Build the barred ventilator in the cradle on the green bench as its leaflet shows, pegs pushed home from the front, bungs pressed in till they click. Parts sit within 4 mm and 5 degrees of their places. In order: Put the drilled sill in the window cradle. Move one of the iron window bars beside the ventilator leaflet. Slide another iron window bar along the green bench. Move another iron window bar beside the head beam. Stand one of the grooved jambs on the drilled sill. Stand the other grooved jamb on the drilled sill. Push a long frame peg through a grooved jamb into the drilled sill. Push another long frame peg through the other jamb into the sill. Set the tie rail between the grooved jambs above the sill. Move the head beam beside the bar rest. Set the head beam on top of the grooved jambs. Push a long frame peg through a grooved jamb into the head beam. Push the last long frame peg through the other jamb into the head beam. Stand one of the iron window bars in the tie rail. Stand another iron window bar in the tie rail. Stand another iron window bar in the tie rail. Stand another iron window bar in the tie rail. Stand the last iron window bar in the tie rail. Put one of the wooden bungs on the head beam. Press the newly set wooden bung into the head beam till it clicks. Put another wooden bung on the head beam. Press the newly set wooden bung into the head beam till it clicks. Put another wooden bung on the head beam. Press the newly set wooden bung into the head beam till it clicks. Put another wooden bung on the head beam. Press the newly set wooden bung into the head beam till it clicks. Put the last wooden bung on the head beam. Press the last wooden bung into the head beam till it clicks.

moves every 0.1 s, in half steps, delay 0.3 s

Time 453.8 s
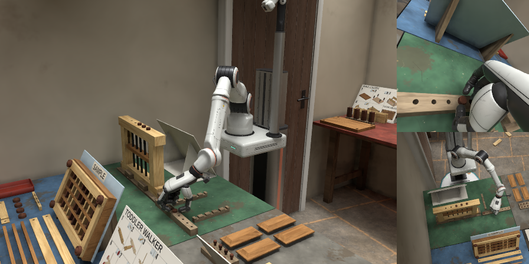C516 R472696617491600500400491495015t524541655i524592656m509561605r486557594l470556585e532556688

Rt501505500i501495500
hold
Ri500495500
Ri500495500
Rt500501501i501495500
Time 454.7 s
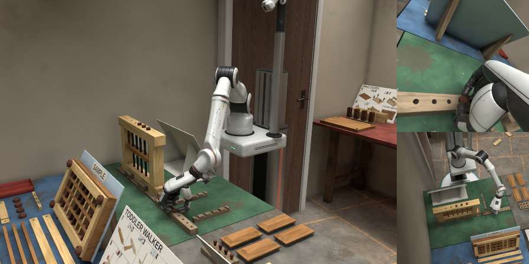C516 R472696617492600500400492495007t525545654i525585657m509561605r486557594l470556585e532557687

R502492504m500500496r500500496l501501496
R500488502t500503500m500501497r500501497
R500484502m500501498r500501497l500501498
R500482502m500500498
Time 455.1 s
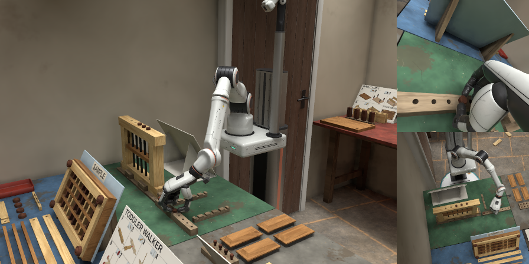C516 R472696617492600501400492496007t525545654i525585656m509561600r486557590l470556581e532556688

R500478502l500500499
R500464502
R496440503
R481420510500502500500
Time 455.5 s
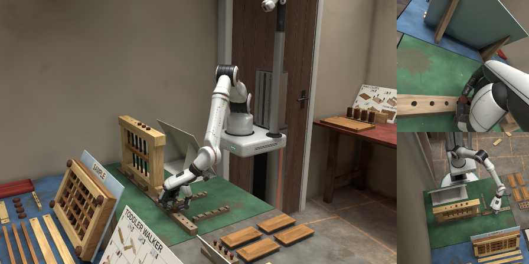C516 R471693617491600500400491495007t524545655i525585657m509562597r486558587l470557578e533555689

R463412522502506500500
R446414530504508500500
R437422535504510500500
R431426540502510500500
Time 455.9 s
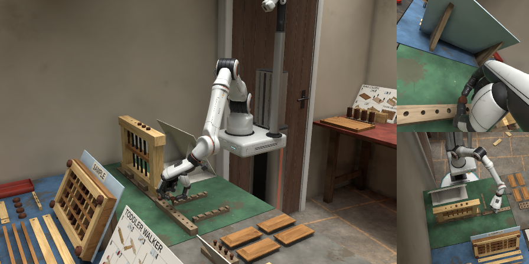C516 R469679618491600500400491497007t524545655i525585657m509562597r486558586l470557578e533548693

R428428544502510500500
R428428546502512500500
R432432546502510500500
R434432548502510500500
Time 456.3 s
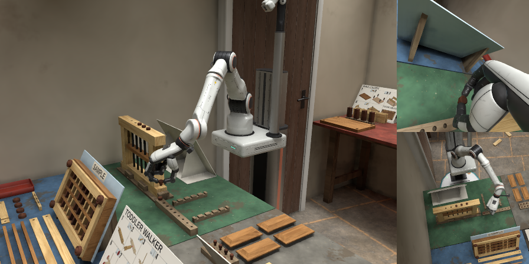C516 R455663626491600503400491504007t524545655i525585657m509562597r486558586l470557578e530540702

R435432555500510500500
R440434559500510500500
R443436568500510500500
R449438572500510500500
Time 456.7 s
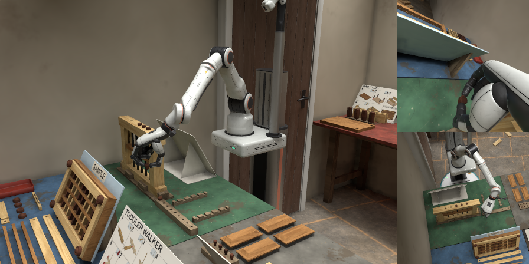C516 R440648636492600504401492512007t524545655i525585657m509562597r486558586l470557578e527535710

R454440577500510502500
R460442580500510502500
R465444586500510500500
R471450591500510500500
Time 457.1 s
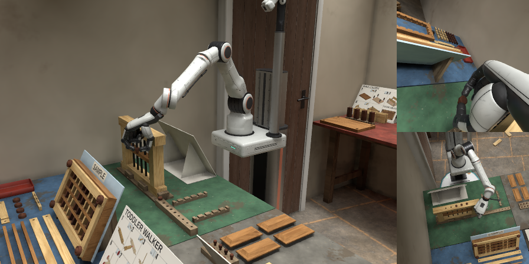C516 R428634651493600504402492519007t524545655i525585657m509562597r486558586l470557578e525530719

R474452596500512500500
R482456599500512498500
R486460597500510498500
R488462601502510500500
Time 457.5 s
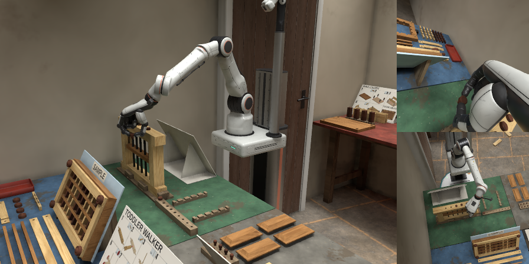C516 R420623670493600503404492526007t524545655i525585657m509562597r486558586l470557578e527524729

R491468604502512500500
R493472604502512500500
R493476604502512500500
R496484602502512500500
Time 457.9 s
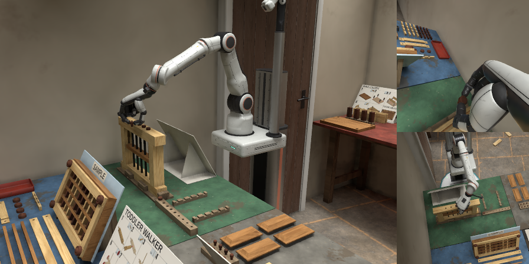C516 R417615691493600503406493534007t524545655i525585657m509562597r486558586l470557578e532519740

R498498600502512500500
R500516579502510502500
R502534549
R501532522504502500500
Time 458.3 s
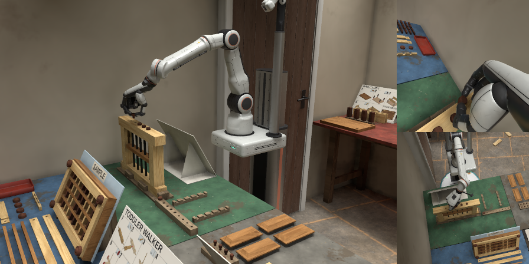C516 R416611714494600503410493542007t524545655i525585657m509562597r486558586l470557578e537516749

R501516508
hold
hold
hold
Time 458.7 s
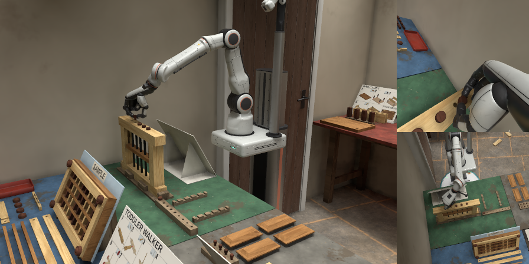C516 R416617723493600504411492545007t524545655i525585657m509562597r486558586l470557578e538515751

hold
R500504500
R500508498500500502500
R502512498
R502510498500500502500
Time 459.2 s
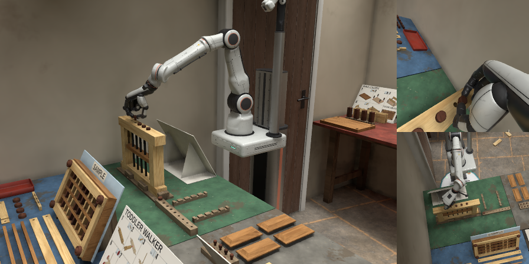C516 R416617723493600505411492545007t524545655i525585657m509562597r486558586l470557578e538515751

R502508500
R502506500
R502506500
hold
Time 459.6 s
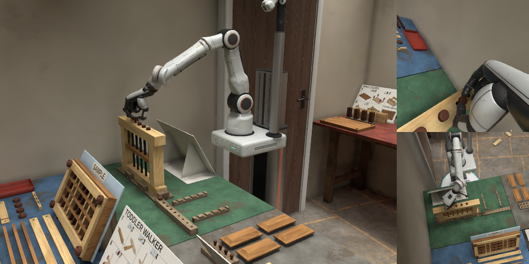C516 R416619722492600505411491545007t524545655i525585657m509562597r486558586l470557578e537516750

R502500502
hold
hold
hold
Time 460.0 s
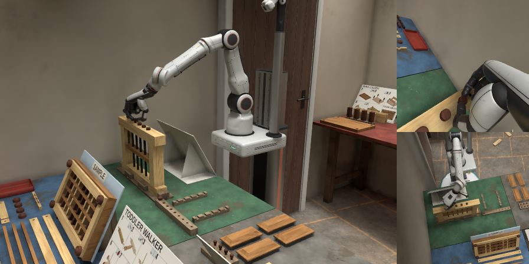C516 R416621722492600505411491545007t524545655i525585657m509562597r486558586l470557578e537516750

R502500502t501506498i501496499
R502502502t501509496i501493497m500501498r499501498l500501499
R502504500t502511495i502490496m500501496r499501497l500501497
R500508500m500500496r500501496
R500510500i502490496m500501496r500501496l501501497
R502512502m500501497r500501497l500501497
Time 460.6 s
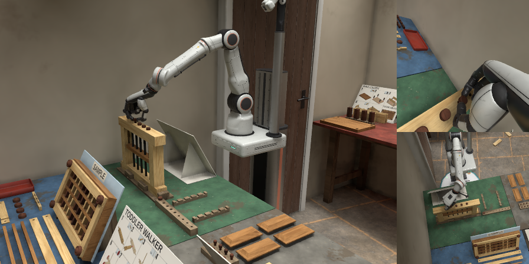C516 R416621722492600505411491545006t525546654i525584657m509562596r486558586l469557578e537516750

R502516502r500502498l500501498
R502518502
hold
hold
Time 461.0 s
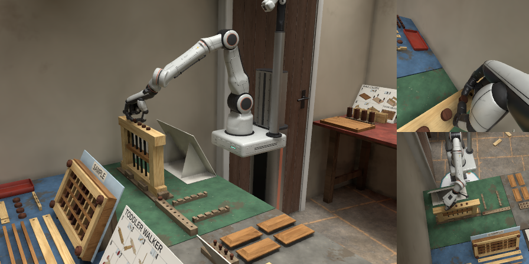C516 R416622722492600505411491545005t525548653i526584657m509564591r486559581l469559574e536516750

R502504502t501506499i501492497m500500499r499500499
R502498502t500502500i500497499r500500499
R502498502t500499500i500501500m500500501r501500500
R502496502m500500501r500500501
